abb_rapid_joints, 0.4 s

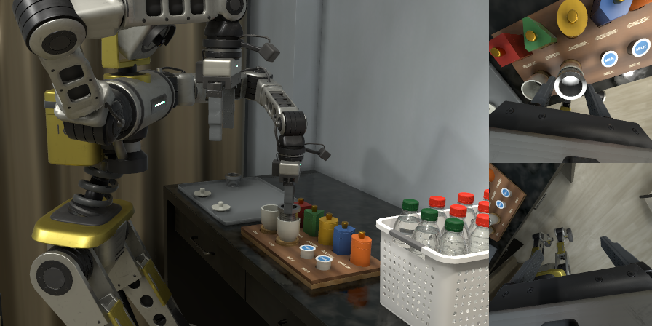R joints -8 126 37 119 -46 93 -135, 304 -265 391, 0 0 -100, 0 -100 0, 110. L joints 93 44 -105 112 -93 77 69, 401 161 121, 0 0 -100, 0 -100 0, 57. Torso joints 372. Base. Camera 485 -1259 576, -14 96 -24, 99 14 2
T_ROB_R: MoveAbsJ [-7.5,125.7,37.4,118.9,-46.0,93.3,-135.2], vmax, fine, tool0;
T_ROB_R: g_MoveTo 110.0;
T_ROB_L: MoveAbsJ [93.0,43.5,-105.3,111.9,-93.0,77.0,68.6], vmax, fine, tool0;
T_ROB_L: g_MoveTo 56.8;
Set_torso [371.9];
Set_base [0.0,0.0,0.0];

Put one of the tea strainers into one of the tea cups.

T_ROB_L: MoveAbsJ [90.9,43.1,-106.2,111.2,-95.2,75.3,68.8], vmax, fine, tool0;
T_ROB_L: g_MoveTo 51.9;
Set_base [-0.1,0.0,0.0];
